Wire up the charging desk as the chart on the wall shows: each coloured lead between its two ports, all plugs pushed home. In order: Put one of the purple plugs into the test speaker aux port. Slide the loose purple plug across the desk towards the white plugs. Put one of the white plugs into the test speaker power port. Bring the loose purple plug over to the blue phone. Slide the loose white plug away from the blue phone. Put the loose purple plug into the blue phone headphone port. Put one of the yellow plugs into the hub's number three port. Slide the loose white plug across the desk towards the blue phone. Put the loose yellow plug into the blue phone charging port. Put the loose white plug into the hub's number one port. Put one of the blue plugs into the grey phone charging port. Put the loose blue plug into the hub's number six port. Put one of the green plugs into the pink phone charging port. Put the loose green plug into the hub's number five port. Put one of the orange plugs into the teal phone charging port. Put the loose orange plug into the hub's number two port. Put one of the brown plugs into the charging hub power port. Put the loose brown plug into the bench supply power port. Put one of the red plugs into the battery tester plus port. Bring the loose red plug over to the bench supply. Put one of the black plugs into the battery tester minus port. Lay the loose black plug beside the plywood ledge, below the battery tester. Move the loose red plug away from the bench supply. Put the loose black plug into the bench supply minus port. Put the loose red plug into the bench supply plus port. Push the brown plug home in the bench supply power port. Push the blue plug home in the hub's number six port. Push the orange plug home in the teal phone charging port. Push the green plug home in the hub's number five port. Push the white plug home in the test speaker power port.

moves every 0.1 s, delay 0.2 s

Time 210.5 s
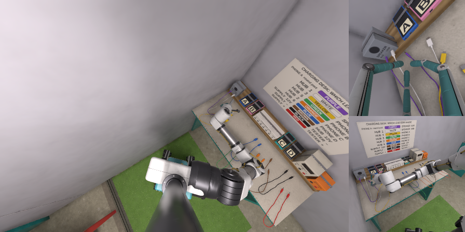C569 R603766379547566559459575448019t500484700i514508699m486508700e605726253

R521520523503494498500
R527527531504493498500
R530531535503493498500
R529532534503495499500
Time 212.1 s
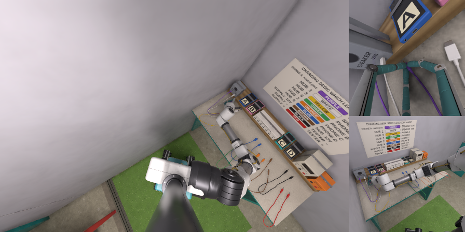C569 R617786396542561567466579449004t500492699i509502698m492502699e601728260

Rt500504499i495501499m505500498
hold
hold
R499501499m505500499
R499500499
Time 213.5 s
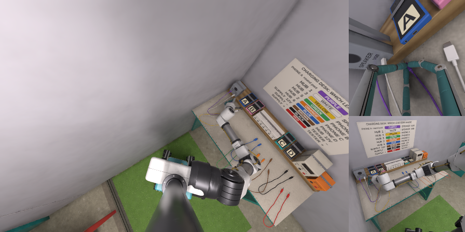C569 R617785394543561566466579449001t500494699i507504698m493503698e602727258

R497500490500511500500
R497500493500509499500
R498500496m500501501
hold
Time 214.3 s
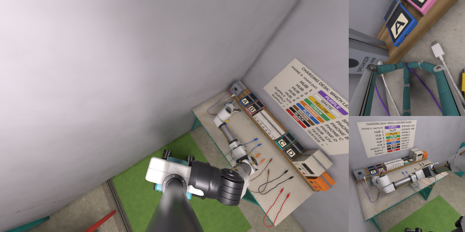C569 R618784391551561561460579453004t500491700i508504700m492504700e599730259

R498500494500510500500
R497500493499512500500m501501500
R498500493499513499500
R498500493499513499500
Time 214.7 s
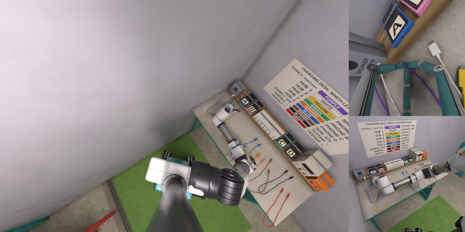C569 R618784389556561556456579457004t500491700i508504700m492504700e596732260

R498499493500511499500
R498496495
R499494497
R499491499
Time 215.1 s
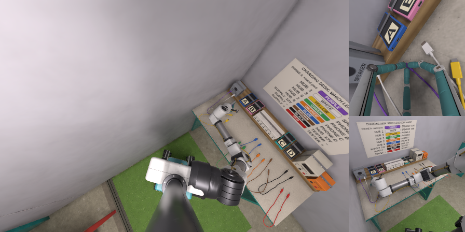C569 R618784386562561548452579462004t500491700i508504700m493505700e592734263

R499492500
Rm500499500
hold
hold
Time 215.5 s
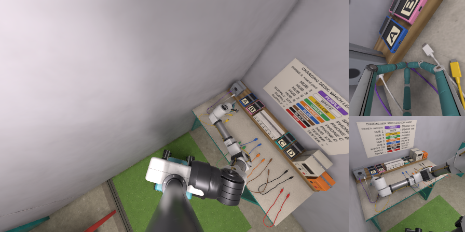C569 R618781386563561548451579463004t500491700i507505700m493505700e592733263

hold
R491492494t500495500i504502500m495503500
R483484490t500492500i507504500m493504500
R478479486
R479480487
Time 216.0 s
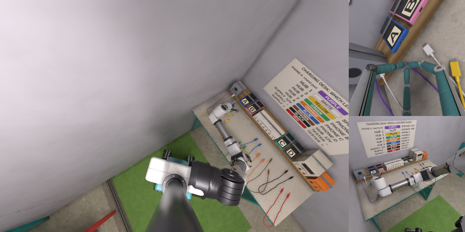C569 R616779385563561548451579463013t500487700i511506700m489507700e592733262

R485486491
hold
hold
hold
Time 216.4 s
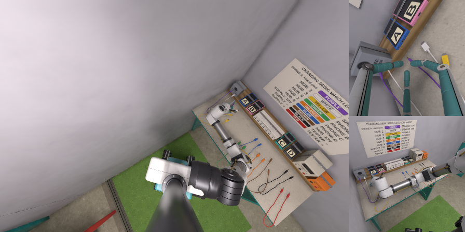C569 R611774382563561548451579463020t500483700i514508700m486508700e592734261

hold
R505504503499498502500
R512509507498497503500
R521516512497495504500
R523521514497495504500
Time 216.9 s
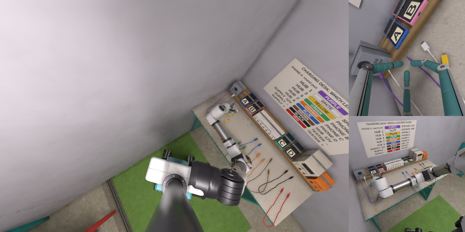C569 R612775383561563548451578461020t500483700i514508700m486508700e593733261

R519524512498496503500
R511524507
R504518502
R500512500t500503500i497498500m503498500
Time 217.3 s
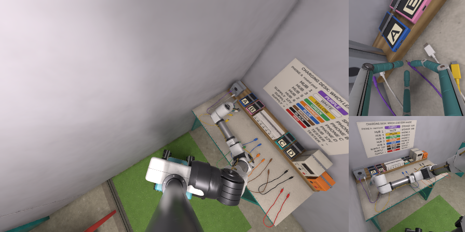C569 R618783387557566549450575457020t500483700i514508700m486508700e595732263

Rt500505500i495497500m505497500
R498505499t500505500i495498500
Rt500505500i495499500m504499500
R499503500t500504498i495499498m505498498
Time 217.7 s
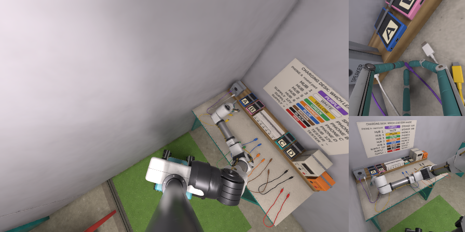C569 R619785387556566549450575457010t500488700i510504699m490504700e594732263

Ri495499498m505499498
hold
R499496499
R499490499
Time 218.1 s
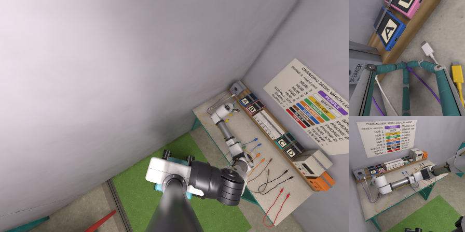C569 R619786387556566549450575457004t500492698i509502698m491502698e594732263

R497485497
R494483495
R492486494
R494492495
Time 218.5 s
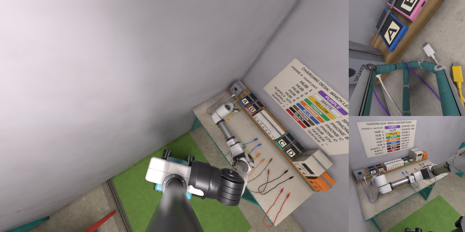C569 R618782387556566549450575457005t500492698i509503699m491503699e595731262

hold
hold
hold
hold
R498499498
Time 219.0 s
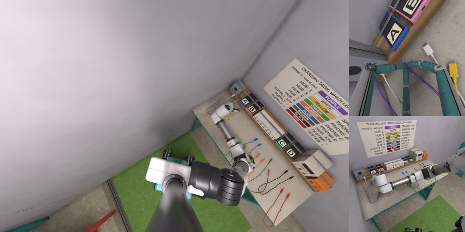C569 R617780386556566549450575457005t500492698i509503699m491503699e596731261

hold
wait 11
R499499500
R499497500
R500495500
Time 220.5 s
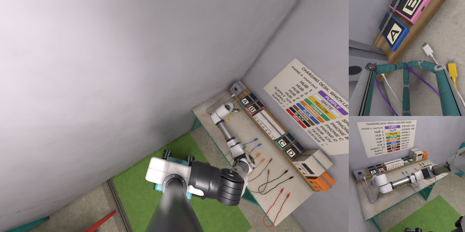C569 R617780385556566549450575457005t500492698i509503699m491503699e596731261

R501492501
R502490501500501500500
R503487502499503500500
R504485503499505501500
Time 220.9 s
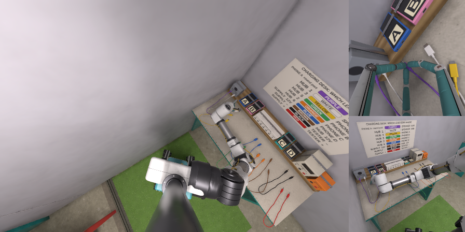C569 R617778386556566549450575457005t500492698i509503699m491503699e596731262

R507484505499506501500
R511485506499507501500
R515488507499507501500
R517490508499508501500
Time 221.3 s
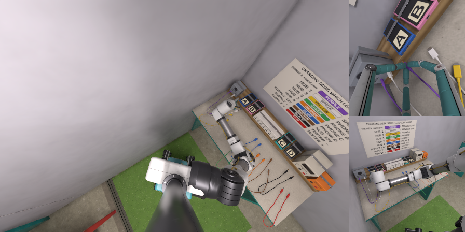C569 R620773387559567545446574459005t500492698i509503699m491503699e596730266

R517494507499507501500
R516496506499507501500
R515499505499505501500
R512499505500504501500
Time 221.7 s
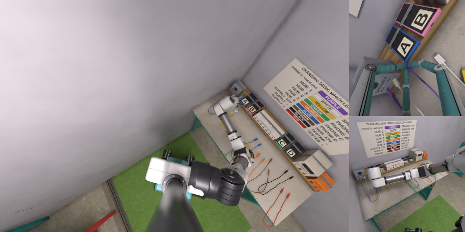C569 R626770389561569539442573463005t500492698i509503699m491503699e595728271

R508501503
R503500501500501500500
hold
hold
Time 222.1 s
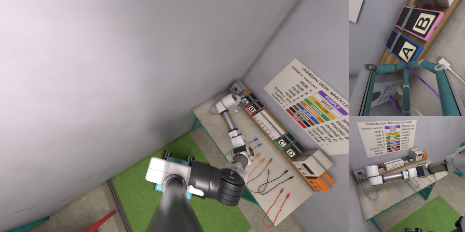C569 R629771390562570537440572465005t500492698i509503699m491503699e594727273

hold
R502500501
R504501501
R503503501
R500505499
R498506498
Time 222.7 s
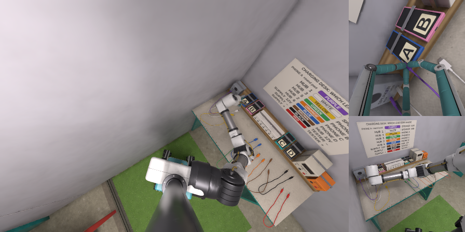C569 R630771391562570537440572464005t500492698i509503699m491503699e595726274

R497506498
R498503499497500505500
R500500500495500510500
R502498501492500514500
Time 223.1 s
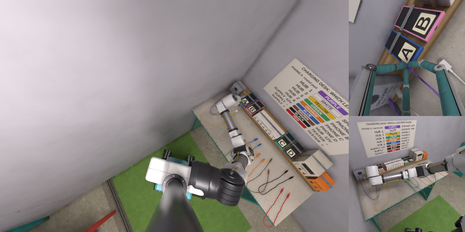C569 R630772390562570536440572464005t500492698i509503699m491503699e594727274

R502498501492500514500
R500499500494500510500
R499500499496500506500i497500499m503500499
R498501499i499500500m501500500
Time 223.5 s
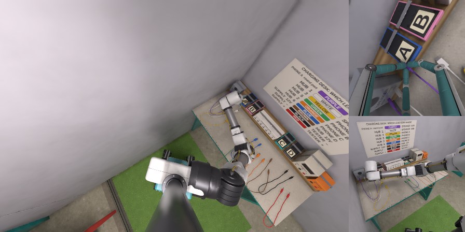C569 R630772390551580530431559459004t500492698i509502698m491502698e595723278

R498501498t500499500i501500500m499500500
R497502498i501501500m499501500
R497503498501500499500t500499500i501502500m499502500
R497504498503500495500
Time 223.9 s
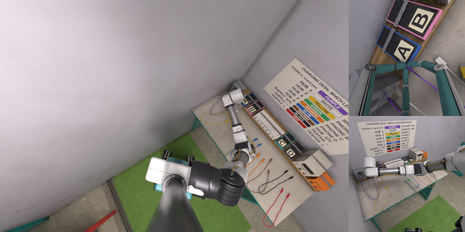C569 R630773390548583528429556458007t500490698i510502699m490502699e595723279

R497505497505499491500
R497506497507499488500
R497506497508498487500
Rt500502499
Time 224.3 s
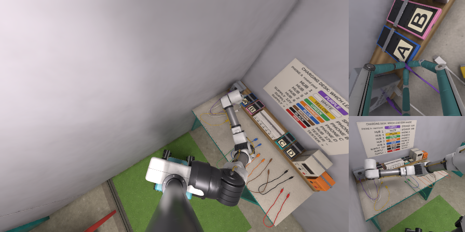C569 R630773390553579531432561460010t500488698i511504699m489503699e595725276

R498504499503499495500
Rt500503499
hold
Rt500504500i501500501m500499500
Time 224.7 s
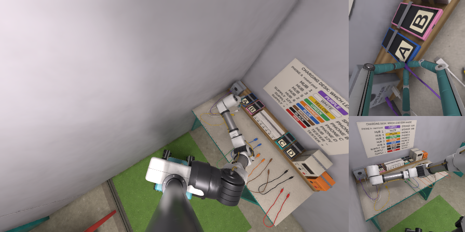C569 R630774390560571537439570463010t500488698i510503698m489504699e595727273

R500502500
R499503500502500496500t500504499
R498504499506500490500
R496506498509500485500t500498501i497500501m500503501
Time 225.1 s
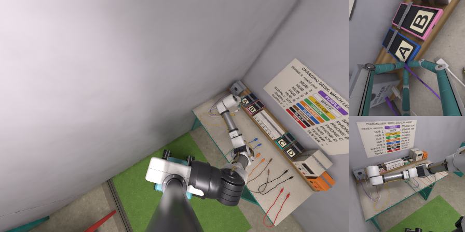C569 R630773390560571537439570463010t500489699i510503698m489503699e595727273

R496507497511500482500i497500501
R496507497512500480500t500497501i497500501
R496507498513499480500t500499500i496500501
R496506499513499480500i496499501
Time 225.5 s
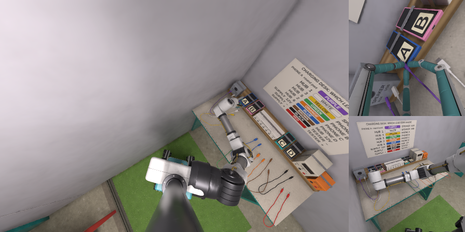C569 R630774390570557542451582470010t500487699i509503699m489506700e593730270

R496506499513499480500
R496505500510499483500i499501500m502499499
R497503501507499489500t500506498i493497497m509495497
R498500501t500511496i487494494m516492494
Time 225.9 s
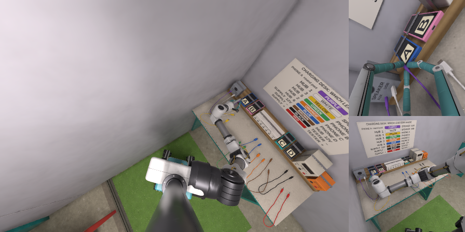C569 R629774389581534549471594483010t500486699i506502700m488506700e590733268

Rt500513495i483492492m519490492
R496498497t500509497m518490492
R490497494500500499500m518489492
R483498489t500504499i489497496m512492495
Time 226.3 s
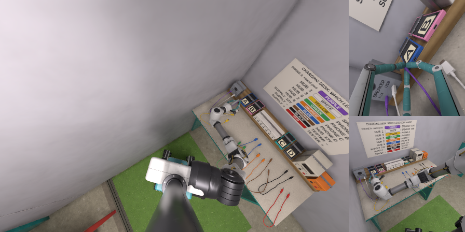C569 R629774389582526551478597487003t500491697i505500698m491506699e589734268

R476500486501500498500
R476505485i488498496
R481510490
R489510494
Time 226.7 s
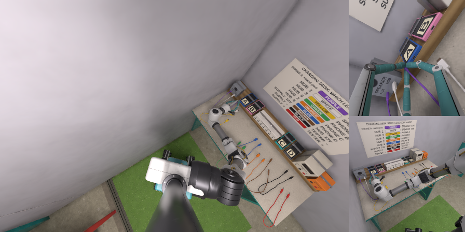C569 R623774386582525551479597487004t500491698i505500698m490505699e587736265

R494508497
hold
hold
hold
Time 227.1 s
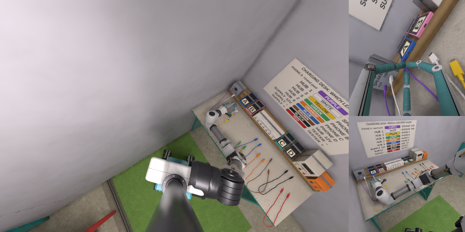C569 R620776384583524551480597487004t500491698i505500699m490505699e586737264

R499500500
Ri488499496
hold
hold
R500500500
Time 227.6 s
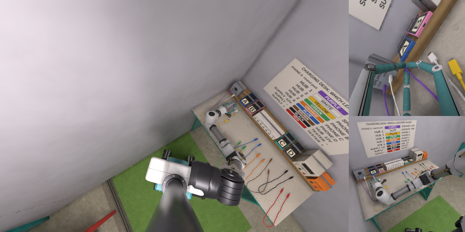C569 R620776384583524551479597487004t500491698i505501699m490505699e586737265

hold
Rt500504499i487499496
hold
hold
R501499501498504505500
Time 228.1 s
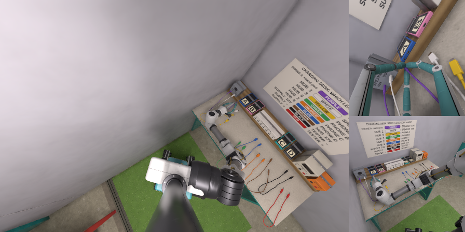C569 R620776384583524551479597487004t500490698i504501699m490505699e586737265

R503498502495507510500
R505497503494509512500
R505499502494508511500i487500495
R504500501495506507500
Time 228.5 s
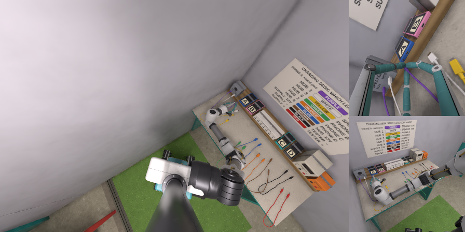C569 R621777385583533545471594485004t500490698i504501699m490505699e584737267

hold
hold
hold
hold
